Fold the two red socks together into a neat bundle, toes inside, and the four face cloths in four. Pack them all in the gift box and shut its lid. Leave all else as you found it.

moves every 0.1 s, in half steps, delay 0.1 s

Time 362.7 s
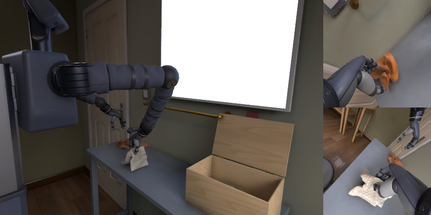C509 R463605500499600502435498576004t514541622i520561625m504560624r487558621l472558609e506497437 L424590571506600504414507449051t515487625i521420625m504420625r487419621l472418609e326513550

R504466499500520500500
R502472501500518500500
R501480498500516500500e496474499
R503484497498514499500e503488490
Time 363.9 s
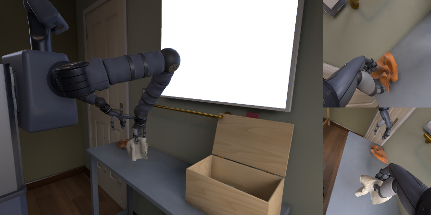C509 R466590498500600502479498598004t513541622i521561625m504560624r487558621l472558609e507484431 L424590571506600504414507449051t515487625i521420625m504420625r487419621l472418609e326513550

R514488481498536499500e523532457
R516488480500536500500i500491497e518534459
R516488480500534500500e516534461
R517490478498532499500e516532461
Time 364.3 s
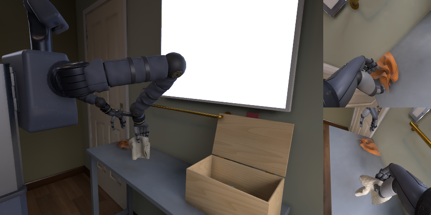C509 R470587494500600501506499600004t512541622i521561625m504560624r487558621l472558609e512490422 L424590571506600504414507449051t515487625i521420625m504420625r487419621l472418609e326513550

R519490478498530499500r500498500e513532462
R517492478500528500500e510526467
R516492480500524500500e505516476
R514492479500522500500e504506480
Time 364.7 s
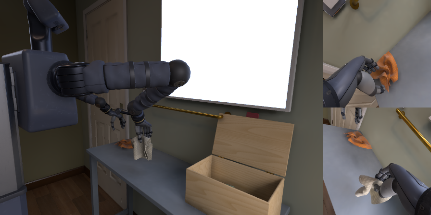C509 R474585489500600500530500595004t512541622i521560625m504560624r487558622l472558609e515497413 L424590571506600504414507449051t515487625i521420625m504420625r487419621l472418609e326513550

R515494477500520500500
R516496475500518500500
R516494475500518500500m501496499e505514470
R514496475500516500500e503524470
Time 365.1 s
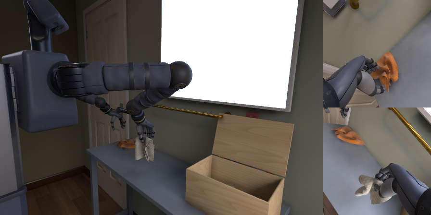C509 R477583484500600500544500590004t512541622i521560625m504560624r487557622l472558609e515499408 L424590571506600504414507449051t515487625i521420625m504420625r487419621l472418609e326513550

R514496475498514499500
R514496475498512499500
R513498477500510500500m500495498
R513498479500510500500
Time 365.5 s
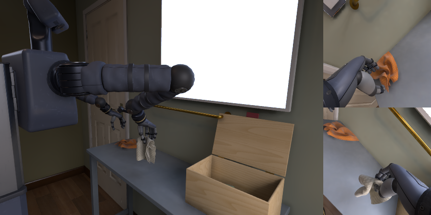C509 R480582479500600500554500584004t512541622i521560625m505561625r487557622l472558609e516501402 L424590571506600504414507449051t515487625i521420625m504420625r487419621l472418609e326512550

R510498480500508500500
R509498482501508498500
R509500484
R503500490500502500500
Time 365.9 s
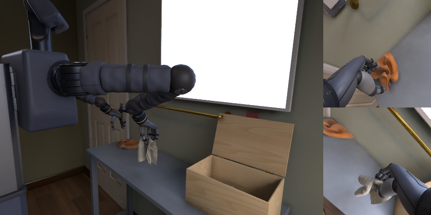C509 R483582474501600500559500580004t512541622i521560625m505560625r487557622l472558609e516502397 L424590571506600504414507449051t515487625i521420625m504420625r487419621l472418609e326512550

hold
hold
hold
hold
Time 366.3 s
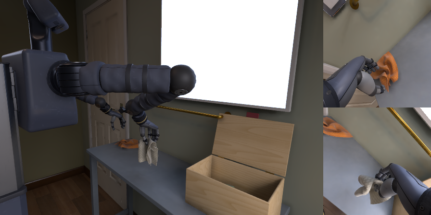C509 R483582473501600500560500580004t512541622i521560625m505560625r487557622l472558609e516502395 L424590571506600504414507449051t515487625i521420625m504420625r487419621l472418609e326512550

hold
hold
hold
hold
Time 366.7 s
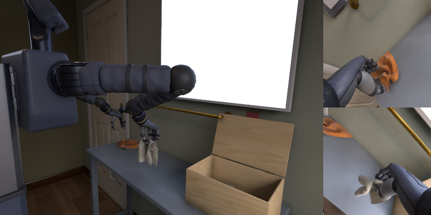C509 R483582473501600500560500580004t512541622i521560625m505560625r487557622l472558609e516502395 L424590571506600504414507449051t515487625i521420625m504420625r487419621l472418609e326512550

hold
hold
hold
Re501508498
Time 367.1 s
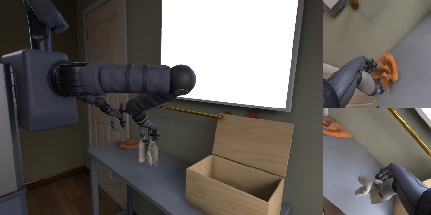C509 R483582473501600500560500580004t512541622i521560625m505560625r487557622l472558609e516502395 L424590571506600504414507449051t515487625i521420625m504420625r487419621l472418609e326512550

Re498528485
R500500500e497548474
Re495550476
Re492550479
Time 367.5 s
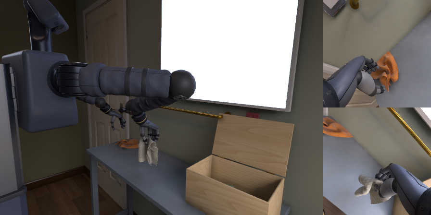C509 R483582473500600500560500580004t512541622i521560624m505560625r487557622l472558609e516508392 L424590571506600504414507449051t515487625i521420625m504420625r487419621l472418609e326513550

Re492548477
Re490548478
Re489544480
Re486546483
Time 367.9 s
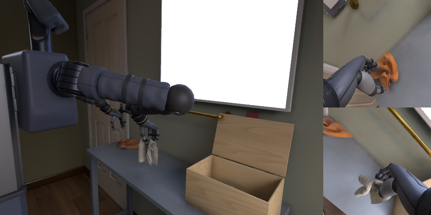C509 R483582473500600500560500580004t512541622i521560624m505560625r487557622l472558609e514519388 L424590571506600504414507449051t515487625i521420625m504420625r487419621l472418609e326513550

Re484548483
Re484548485
Re481548486
Re479548487
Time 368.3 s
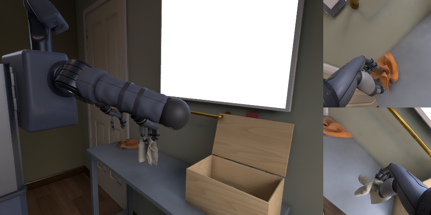C509 R483582473500600500560500580004t512541622i521560624m505560625r487557622l472558609e511529384 L424590571506600504414507449051t515487625i521420625m504420625r487419621l472418609e326513550

Re476548489
Re474552490
Re471554492
Re466556494
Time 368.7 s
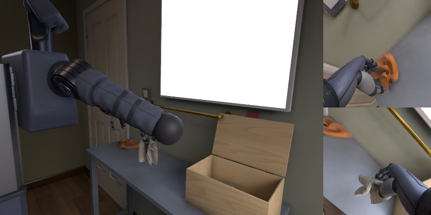C509 R483582473500600500560500580004t512541622i521560624m505560625r487557622l472558609e505540381 L424590571506600504414507449051t515487625i521420625m504420625r487419621l472418609e326512550

Re462558495
Re457560498
Re452562500
Re449558504
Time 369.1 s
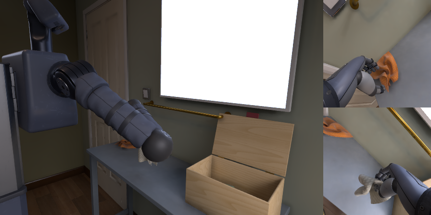C509 R483582473500600500560500580004t512541622i521560624m505560625r487557622l472558609e497553380 L424590571506600504414507449051t515487625i521420625m504420625r487419621l472418609e326513550

R500500500
hold
L500500500
hold
